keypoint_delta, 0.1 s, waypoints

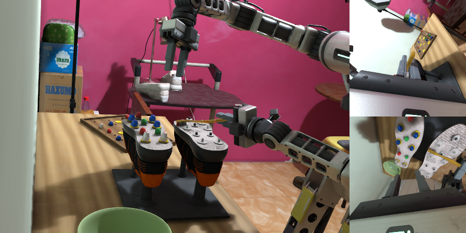R 25 216 1170, -7 88 -46, 65 39 65, 40. L 180 357 1242, -62 8 78, 19 98 5, 8. Base. Camera 1350, 3 28 96, 99 -12 0

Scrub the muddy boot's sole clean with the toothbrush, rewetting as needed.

R502498500501500500500500500 L509500502497494499500509500 B500500500
